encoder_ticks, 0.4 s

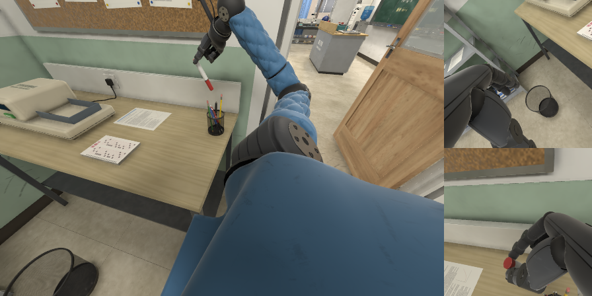R joints 135 107 -80 109 62 -95 98, 393 -678 304, 69 10 -72, -3 -99 -16, 5, tips 16 29 124, 24 57 125, 6 45 65, -13 42 58. L joints 123 9 -84 102 -104 96 -88, 495 -47 238, 0 0 -100, -100 0 0, 96, tips 17 13 122, 29 -106 123, 6 -107 125, -18 -107 121. Torso joints 236. Camera 129 -82 443, 20 -71 -68, -96 -28 0
3589,3268,1137,3283,2751,963,3158,5,16,29,124,24,57,125,6,45,65,-13,42,58,3449,2145,1089,3213,867,3145,1050,96,17,13,122,29,-106,123,6,-107,125,-18,-107,121,236

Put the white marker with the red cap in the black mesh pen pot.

3680,3392,1186,3418,2801,947,3281,0,17,38,122,23,48,122,6,44,65,-13,42,59,3447,2145,1087,3213,866,3143,1050,96,17,13,122,29,-106,123,6,-107,125,-18,-107,121,238
